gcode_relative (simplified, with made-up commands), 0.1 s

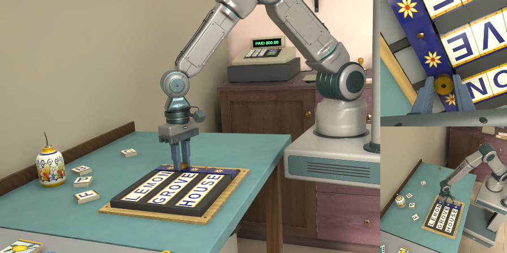R 399 387 38, 0 0 -100, 18 98 0, 25. Base. Camera -226 1309 398, 52 -82 -22, -85 -52 -8

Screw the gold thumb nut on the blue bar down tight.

G91 G1 X-0.6 Y-0.4 Z0.0 A0.0 B0.0 C0.0 S0.2
